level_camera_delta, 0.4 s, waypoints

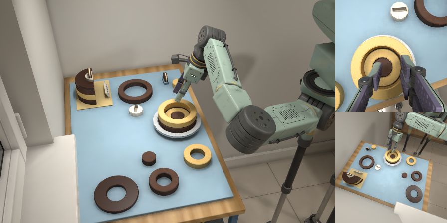R 43 802 1010, -38 92 5, 13 0 99, 30. Base. Camera 943, 0 66 75, 100 0 0

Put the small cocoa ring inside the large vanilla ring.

R483502403499484509545 B500500500
